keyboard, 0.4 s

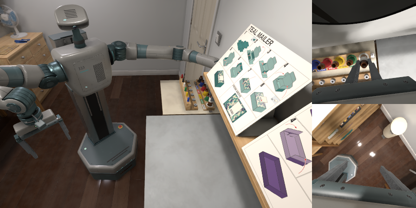R -456 620 429, 0 100 0, -73 0 -68, 128. L 396 761 925, 0 100 0, 3 0 -100, 31. Base. Camera 856, 0 66 75, 100 0 0

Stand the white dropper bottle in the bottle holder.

L> f3 s1 x31
